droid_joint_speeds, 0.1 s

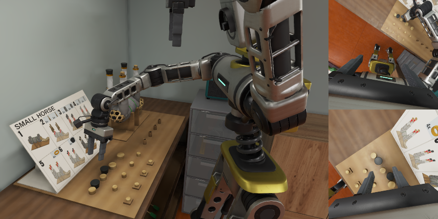R joints 75 24 -89 73 -102 67 -2, 547 -79 126, 15 19 -97, 79 -61 0, 51. L joints 155 22 -100 91 -30 104 -109, 274 56 582, 0 0 -100, 0 -100 0, 110. Torso joints 466. Base. Camera 333 674 648, -6 -92 -40, -100 5 3

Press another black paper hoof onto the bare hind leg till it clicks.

[-0.27, -0.49, -0.08, -0.67, -0.03, -0.26, -0.43, 0.53, 0.00, 0.00, 0.00, 0.00, 0.00, 0.00, 0.00, 0.00, 0.000, 0.000, 0.000, 0.00]
